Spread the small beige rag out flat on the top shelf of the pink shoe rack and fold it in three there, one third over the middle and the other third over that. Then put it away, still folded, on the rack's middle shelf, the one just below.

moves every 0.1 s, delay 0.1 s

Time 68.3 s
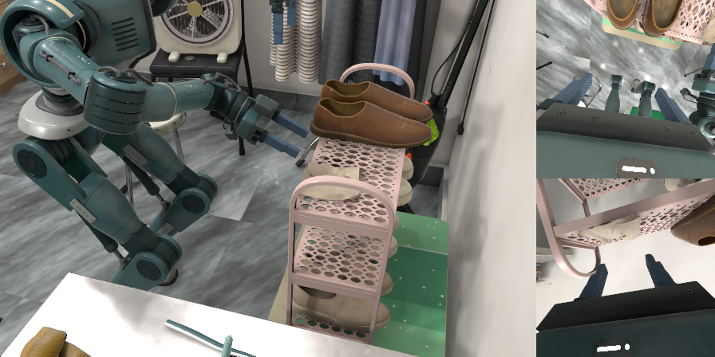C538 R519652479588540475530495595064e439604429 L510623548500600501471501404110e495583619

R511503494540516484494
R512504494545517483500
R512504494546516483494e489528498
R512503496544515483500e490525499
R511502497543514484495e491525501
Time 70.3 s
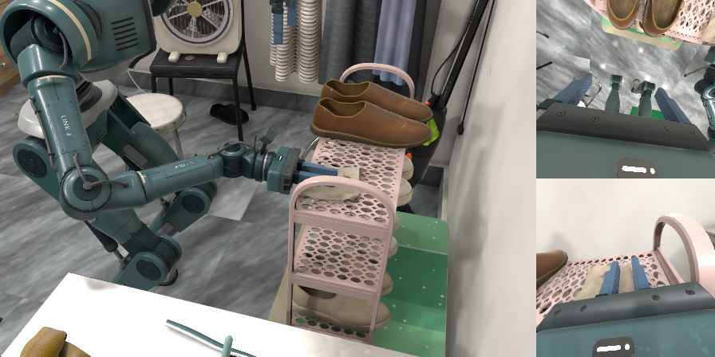C538 R535662460597503478478496403022e415654436 L510623547500600501471501404110e495583619

R500512499
R500513501
R500513500
R500509500
hold
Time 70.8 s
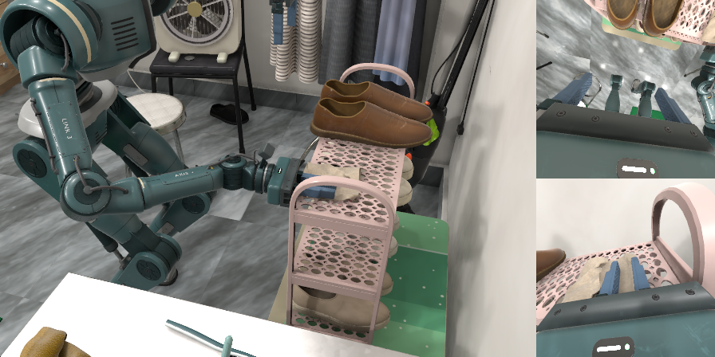C538 R535669459598502478478500402022e414657438 L510623547500600501471501404110e495583619

hold
R500504501500500501497
R500504502500500501490
R500504504500500501491
R501504505500500501494
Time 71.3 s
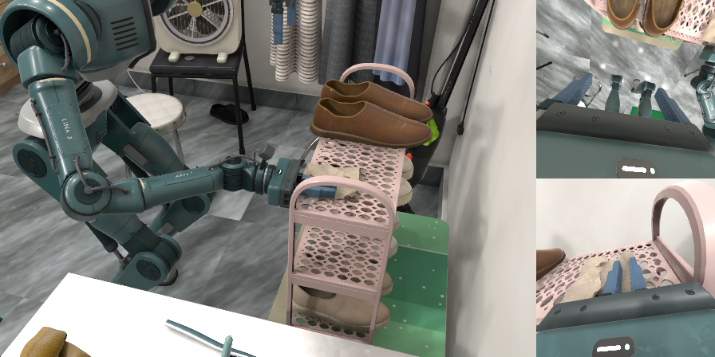C538 R535669459597502478478500402012e414658439 L510623548500600501471501404110e495583619

R501504506501500500495
R501504506
hold
hold
hold
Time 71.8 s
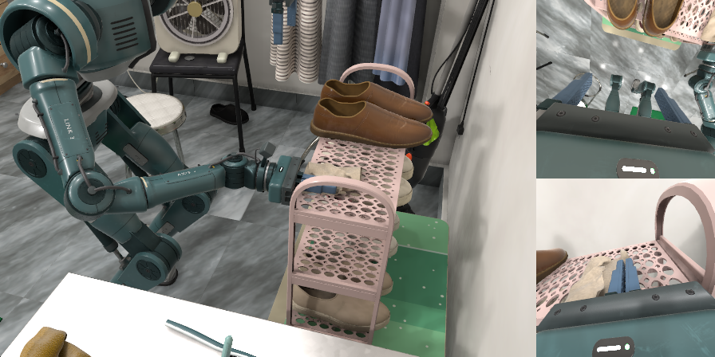C538 R536669462597501477477501403003e415658440 L510623548500600501471501404110e495583619

R500498503489499504500
R500492506477499507500e508488490
R502487509468499508500e512484490
R503485512463499509500e515484493
R504487515459499510500e517484496
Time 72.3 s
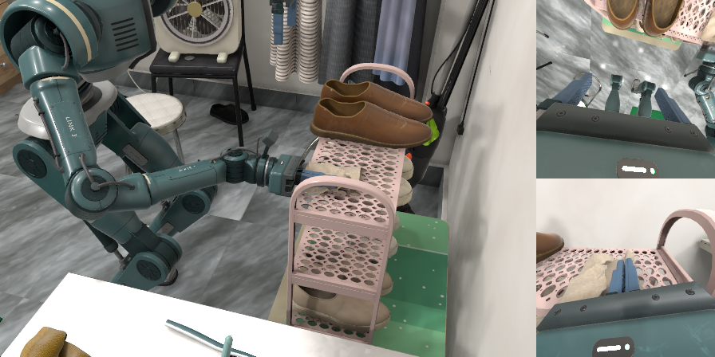C538 R536666464598502478480471407002e418655437 L510623547500600501471501404110e495583619

R504490518457499511500e519485498
R504492520457499511500e520486500
R504494519457498511500e520486502
R505497517456498511500e519486503
R504501515454499511500e519487504
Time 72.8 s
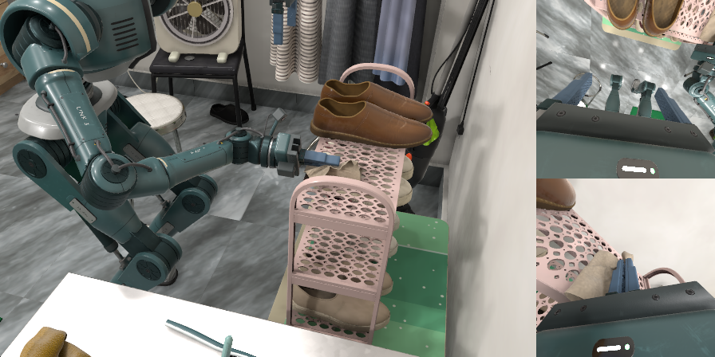C538 R538660474598502478492411456002e428647437 L510623547500600501471501404110e495583619

R503505513453499511500e517488504
R502508509457498510500e514489504
R501510505477499506500
R500511502499500501500
R500511500514500497500
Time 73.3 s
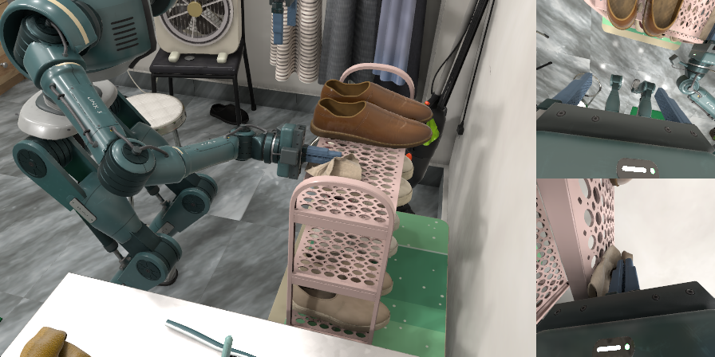C538 R540663480598502478508404527002e436641439 L510623547500600501471501404110e495583619

R500508499519501495500
R500506500513501497500
R500502500505500499500
hold
hold
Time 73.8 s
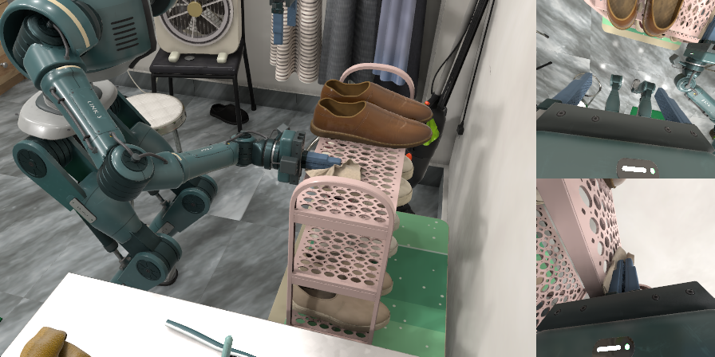C538 R540667480597502478504400506002e434645440 L510623547500600501471501404110e495583619

hold
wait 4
R500499500500500500512
R500497501
R500494501500500500524
R500494500
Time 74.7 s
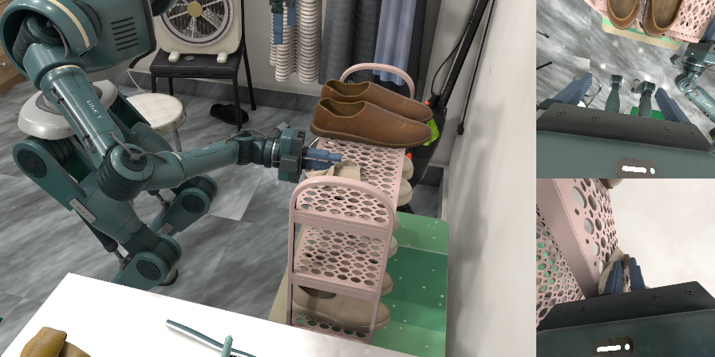C538 R540665480598502478503400506018e434645440 L510623548500600501471501404110e495583619

R500495500501500500516
R500496500506500499500
R499497499513500498500
R499496497526501494500e494505499
R499496495538502490500e491510500
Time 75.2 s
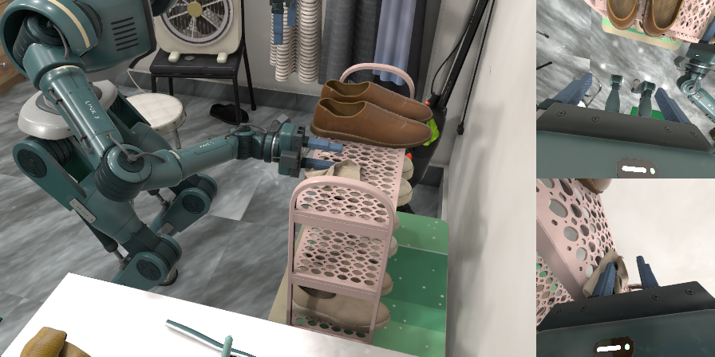C538 R540662479598503478501400492038e434645439 L510623547500600501471501404110e495583619

R499498496543502489500e489514503
R499500497543501489500e488516504
R500501498542501490500
R500504497541501490500
R499505498538501490500
